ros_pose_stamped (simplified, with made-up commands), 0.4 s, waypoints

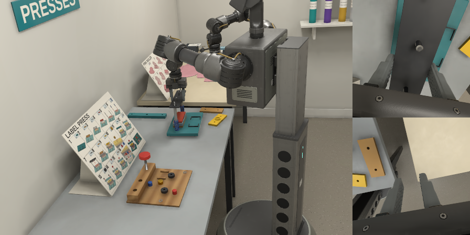R 461 -421 992, 0 0 -100, 27 -96 0, 29. L 524 -42 949, 0 0 -100, -94 -34 0, 55. Base. Camera -508 1626 1759, 48 -76 -43, -86 -49 -9
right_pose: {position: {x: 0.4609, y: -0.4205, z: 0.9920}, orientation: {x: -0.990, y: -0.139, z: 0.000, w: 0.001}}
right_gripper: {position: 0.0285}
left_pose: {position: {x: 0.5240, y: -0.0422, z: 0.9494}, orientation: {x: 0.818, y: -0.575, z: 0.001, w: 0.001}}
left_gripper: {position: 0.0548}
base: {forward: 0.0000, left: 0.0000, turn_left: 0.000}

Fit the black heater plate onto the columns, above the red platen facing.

right_pose: {position: {x: 0.4610, y: -0.4201, z: 0.9922}, orientation: {x: -0.990, y: -0.139, z: -0.001, w: 0.000}}
left_pose: {position: {x: 0.5238, y: -0.0425, z: 0.9424}, orientation: {x: 0.818, y: -0.575, z: 0.002, w: 0.001}}
left_gripper: {position: 0.0448}
